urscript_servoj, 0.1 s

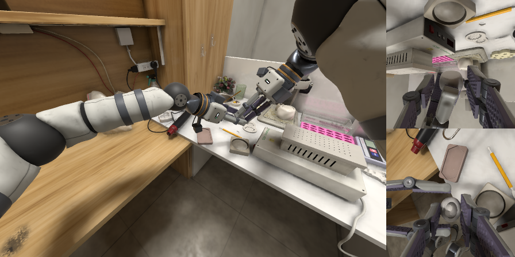R joints 150 -16 -51 84 76 -91 117, 502 -227 922, 16 51 -85, 23 -85 -47, 28. L joints 111 9 93 80 -83 -31 -9, 499 -202 914, 22 -85 -47, 97 26 -1, 46. Torso joints 384. Camera 147 -11 1157, 78 -10 -61, -12 -99 0
servoj([2.6225, -0.2798, -0.8927, 1.4696, 1.3206, -1.5861, 2.0352]) # right
rq_move(196) # right
servoj([1.9347, 0.1598, 1.6240, 1.3950, -1.4504, -0.5472, -0.1489]) # left
rq_move(157) # left
set_torso([0.384])

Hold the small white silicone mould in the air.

servoj([2.6222, -0.2789, -0.8924, 1.4692, 1.3208, -1.5866, 2.0348]) # right
rq_move(200) # right
servoj([1.9333, 0.1443, 1.6182, 1.3780, -1.4548, -0.5396, -0.1480]) # left
